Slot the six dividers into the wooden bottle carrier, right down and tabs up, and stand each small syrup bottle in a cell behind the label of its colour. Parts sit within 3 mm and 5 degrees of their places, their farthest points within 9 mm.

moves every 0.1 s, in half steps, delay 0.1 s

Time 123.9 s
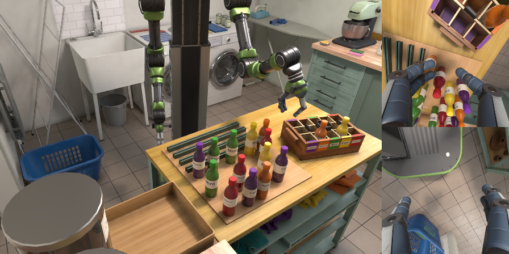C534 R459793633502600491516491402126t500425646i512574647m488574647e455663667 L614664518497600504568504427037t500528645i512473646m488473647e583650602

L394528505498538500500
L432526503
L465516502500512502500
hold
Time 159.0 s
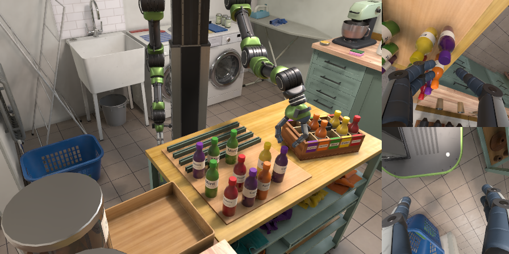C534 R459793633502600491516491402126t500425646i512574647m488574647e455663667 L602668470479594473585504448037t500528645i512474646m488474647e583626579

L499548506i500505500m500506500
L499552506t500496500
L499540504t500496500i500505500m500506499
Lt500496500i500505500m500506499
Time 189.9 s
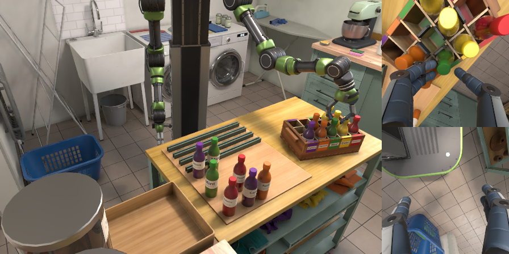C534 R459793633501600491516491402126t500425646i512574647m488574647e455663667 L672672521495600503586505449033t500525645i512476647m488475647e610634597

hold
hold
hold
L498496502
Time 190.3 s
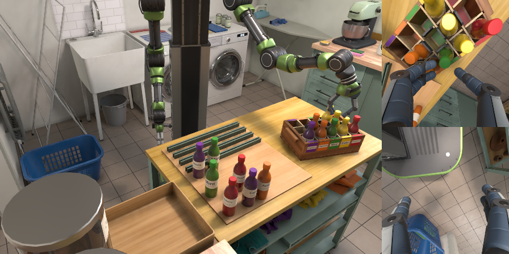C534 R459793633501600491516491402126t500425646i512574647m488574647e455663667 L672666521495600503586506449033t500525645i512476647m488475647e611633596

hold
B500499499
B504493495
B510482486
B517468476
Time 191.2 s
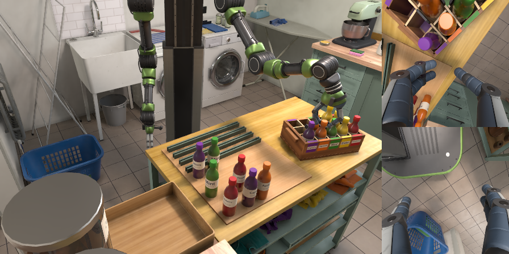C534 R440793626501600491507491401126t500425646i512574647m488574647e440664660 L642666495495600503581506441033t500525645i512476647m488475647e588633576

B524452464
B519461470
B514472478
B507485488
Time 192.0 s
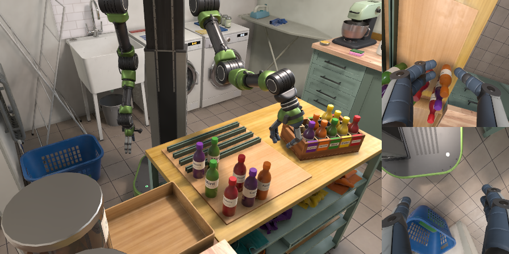C534 R413793620500600491494491401126t500425646i512574647m488574647e417663655 L597666465496600504572505431033t500525645i512476647m488475647e554633552

hold
hold
hold
hold
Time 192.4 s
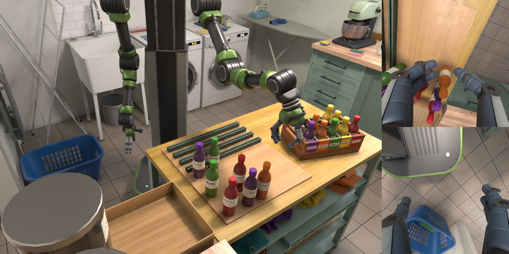C534 R413793620500600491494491401126t500425646i512574647m488574647e417663654 L597666465496600504572506431033t500525645i512476647m488475647e554633552

hold
hold
hold
hold
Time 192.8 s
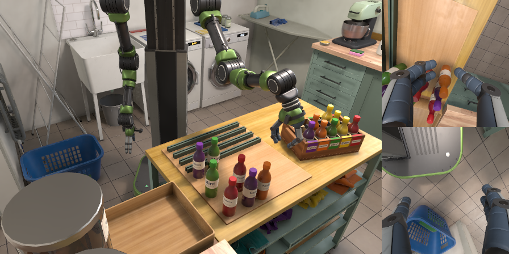C534 R413793620500600491494491401126t500425646i512574647m488574647e417663654 L597666465496600504572506431033t500525645i512476647m488475647e554633552

L494496500t500501500i500499500
L484492488t500502500i500498500m500498500
L472488474500502500500
L452488452500504498500m500499500
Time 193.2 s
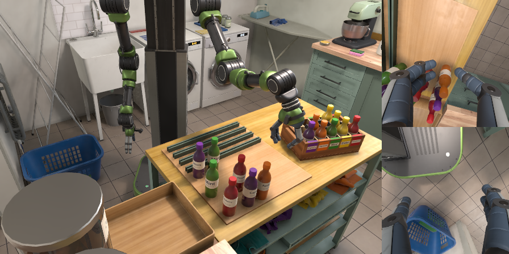C534 R413793620500600491494491401126t500425646i512574647m488574647e417663654 L597666465496600504573506431034t500526645i512475647m488475647e553633552

L436492434498504498500
L426498422498506498500
L424504420
L434514432498504498500
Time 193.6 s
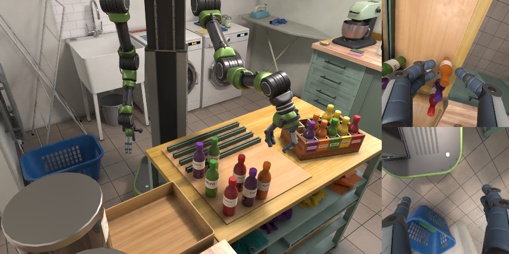C534 R413793620500600491494491401126t500425646i512574647m488574647e417663654 L589665456496600504571505430036t500527645i512474647m488474647e550627546

L450524450
L470520472498502498500
L484512488
hold
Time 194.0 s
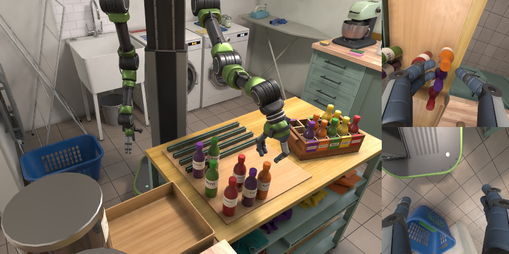C534 R413793620500600491494491401126t500425646i512574647m488574647e417663654 L580668446497600503570504429037t500527645i512474647m488474647e546620540

hold
hold
L500514502
L502530502500502502500t500496500i500505500m500505500
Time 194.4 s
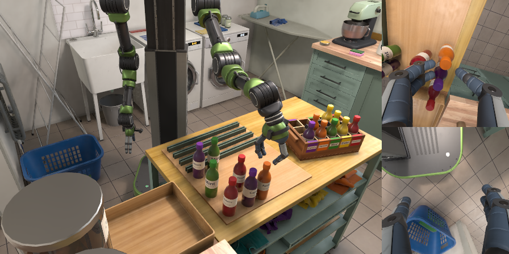C534 R413793620500600491494491401126t500425646i512574647m488574647e417663654 L579669446498600503570504428037t500527645i512474647m488474647e546620540

L502544502
L502546502t500496500i500505500m500506500
L500536502t500496500i500505500m500506500
Lt500496500i500505500m500506500
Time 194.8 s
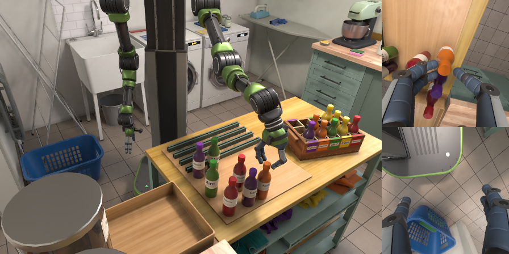C534 R413793620500600491494491401126t500425646i512574647m488574647e417663654 L580675445497600503569505428027t500523645i512479647m488479647e546620540

Lt500496500i500505500m500506500
Lt500496501i500500499m500500499
Lt500499500i500501499m500502499
Lt500491496i500508497m500509497
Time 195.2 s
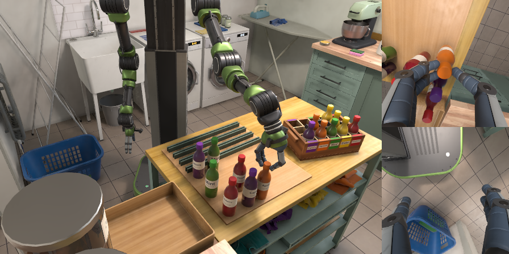C534 R413793620500600491494491401126t500425646i512574647m488574647e417663654 L579677445497600503569504428021t500519646i512481647m488482647e546620540

Lt500483492i500517494m500517494
Lt500478489i500520492m500521492
L498492502i500519493
L498468502m500519492
L500438502i500519493
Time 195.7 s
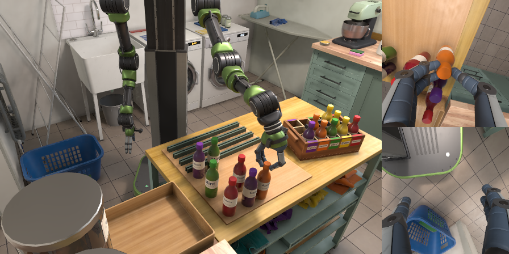C534 R413793620500600491494491401126t500425646i512574647m488574647e417663654 L579677445497600503569505428017t500517644i512483646m488484646e546620540

L502396504
L502364508498498498500
L506344516
L510340526500494500500
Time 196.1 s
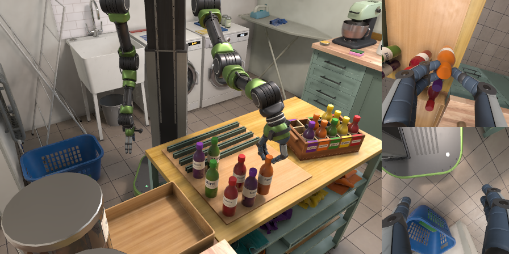C534 R413793620499600491494491401126t500425646i512574647m488574647e417663655 L580667445497600503569504428017t500517644i512483646m488484646e546620540

L524350542500492500500
L538366560502488502500
L554390582502482500500
L568412600502478500500
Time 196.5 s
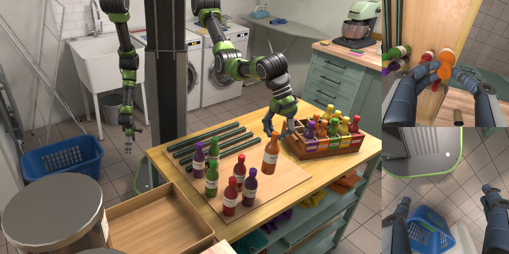C534 R413793620500600491494491401126t500425646i512574647m488574647e417663654 L583644450497600502572504431017t500517644i512483646m488484646e549617539

L576440614502476500500
L582458622500474502500
L584476624502472502500
L584486626502472502500
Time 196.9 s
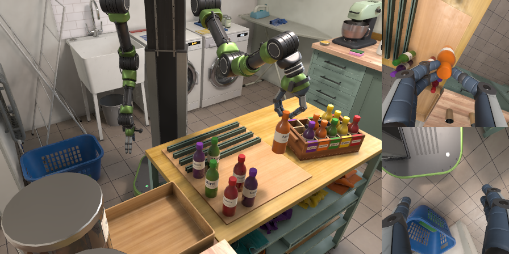C534 R413793620500600491494491401126t500425646i512574647m488574647e417663654 L595633466496600502580504440017t500517644i512483646m488484646e555622544

L584492626502472500500
L584494628502472500500
L584494628502472500500
L584494626502472500500
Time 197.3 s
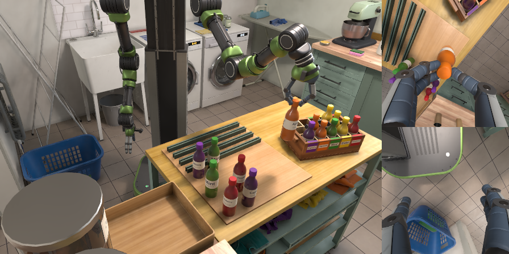C534 R413793620500600491494491401126t500425646i512574647m488574647e417663654 L608632485495600502588505452017t500517644i512483646m488484646e562628552

L584494626502472500500
L586494626500472500500
L586494626500472502500
L584494626500472502500
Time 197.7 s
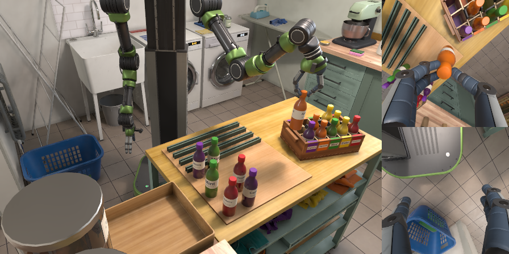C534 R413793620500600491494491401126t500425646i512574647m488574647e417663654 L622633504495600502594505466017t500517644i512483646m488484646e569633561

L584496626502474502500
L584500626502474500500
L584510624502474500500
L580526620500474500500
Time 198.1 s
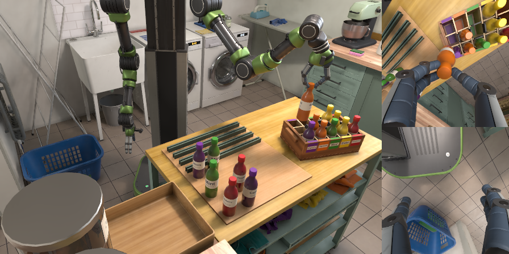C534 R413793620500600491494491401126t500425646i512574647m488574647e417663654 L636633523493600501598507480016t500517644i512483646m488484646e576635570

L572550610500476500500
L562574596500478500500
L544586570
L526586546500490500500
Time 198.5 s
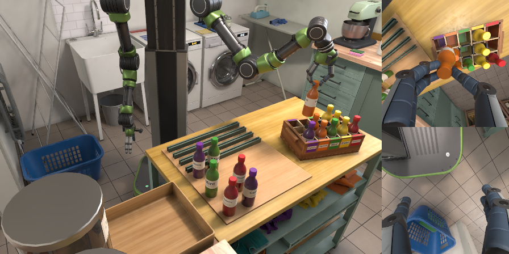C534 R413793620500600491494491401126t500425646i512574647m488574647e417663654 L648640540493600500600507494016t500517644i512483646m488484646e580639580

L510560524
hold
hold
hold
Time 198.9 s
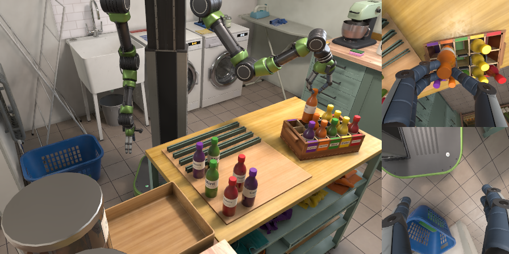C534 R413793620500600491494491401126t500425646i512574647m488574647e417663654 L651652546493600500600507498017t500517644i512483646m488484646e578644585

hold
hold
hold
hold
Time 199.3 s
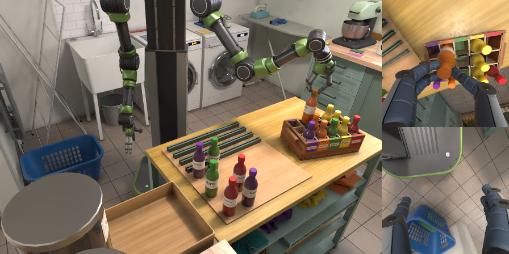C534 R413793620500600491494491401126t500425646i512574647m488574647e417663654 L651653546493600500600507498017t500517644i512483646m488484646e578644585

hold
hold
L494494504502500498500
L494500504
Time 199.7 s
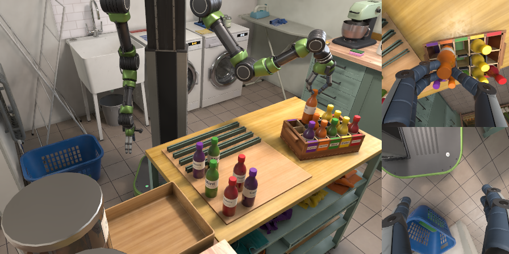C534 R413793620500600491494491401126t500425646i512574647m488574647e417663654 L651653546493600500600507498017t500517644i512483646m488484646e578644585

L494516502
L494536502
L496564502
L498586504
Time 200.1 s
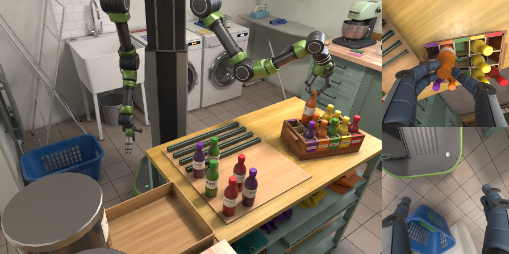C534 R413793620500600491494491401126t500425646i512574647m488574647e417663654 L651655546493600501600507498017t500517644i512483646m488484646e576645586

L498596504t500480491i500520492
L498590504
L496570504
L496552502t500485493i500515494m500515494
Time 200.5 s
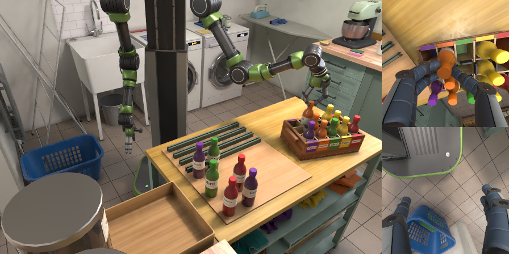C534 R413793620500600491494491401126t500425646i512574647m488574647e417663654 L651670546493600501600507498016t500517644i512483646m488484646e571650589

L496528502t500495498i500505498m500505498
Lt500501500i500499500m500499500
Lt500502500i500498500m500498500
Lt500503500i500497500m500497500
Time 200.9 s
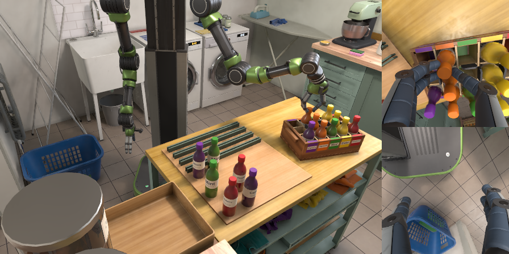C534 R413793620500600491494491401126t500425646i512574647m488574647e417663654 L651677546494600501600506498019t500519644i512482647m488483647e569651590

Lt500503500i500496500m500496500
Lt500506501i500495500m500493500
Lt500504501
Lm500497500
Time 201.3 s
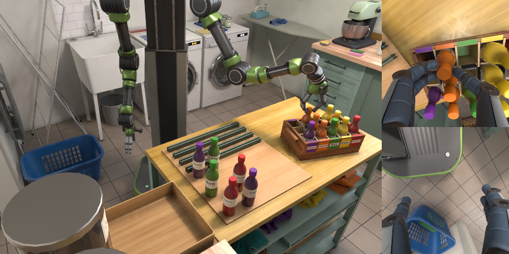C534 R413793620500600491495491401126t500425646i512574647m488574647e417663654 L651677546494600501600506498028t500523645i512478647m488479647e569651590

hold
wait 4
L500500502
hold
hold
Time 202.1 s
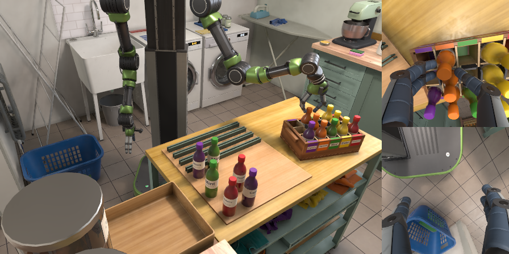C534 R413793620500600491494491401126t500425646i512574647m488574647e417663654 L651677546494600501600506498032t500525645i512476647m488476647e569651590

L498498502
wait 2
L494468500
L488440492
L462430466496500500500
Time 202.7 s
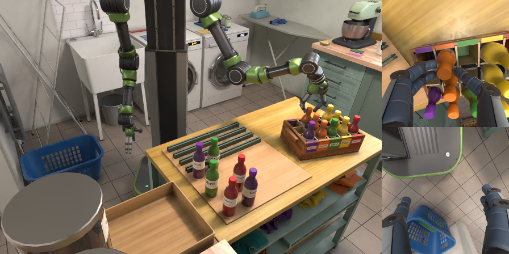C534 R413793620500600491494491401126t500425646i512574647m488574647e417663654 L651676546494600501600506498033t500525645i512476647m488476647e570651590

L430442438494500500500t500502500i500498500m500498500
L404464414490500500500
L390482400488500500500t500502500
L386492396488500500500
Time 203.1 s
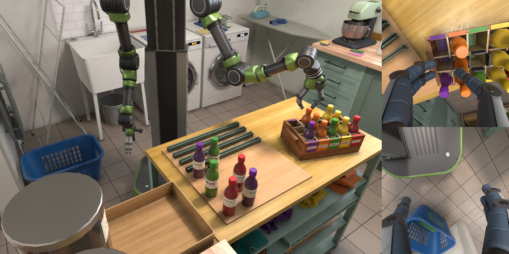C534 R413793620500600491494491401126t500425646i512574647m488574647e417663654 L641667536494600498600506498036t500527645i512474647m488474647e568651586

L386498394488500500500
L386498394488500500500
L386498394486500500500
L386498396486500500500
